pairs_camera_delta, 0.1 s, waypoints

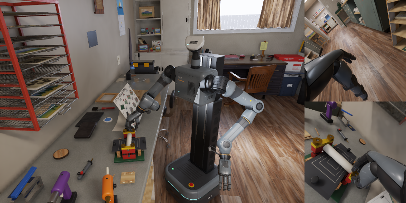R -130 191 1305, 3 92 38, -98 11 -18, 15, tips 13 32 123, 25 61 124, 6 67 125, -14 42 56. L 423 486 1168, 4 91 41, 18 -41 89, 96, tips 17 13 122, 29 -106 123, 6 -107 125, -18 -107 121. Base. Camera 1568, -4 -91 -41

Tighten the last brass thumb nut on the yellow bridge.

R: position x=+0 y=-1 z=+2 rotation rx=+0.2 ry=+0.1 rz=-0.2 grip=-5 thumb thumb_x=+0 thumb_y=+1 thumb_z=-1 index index_x=+0 index_y=+0 index_z=+0 middle middle_x=+0 middle_y=+0 middle_z=+0 ring ring_x=+0 ring_y=+0 ring_z=+0 | L: position x=+0 y=-1 z=+0 rotation rx=-0.1 ry=+0.0 rz=+0.0 | base forward=+0 left=+0 turn_left=+0.0
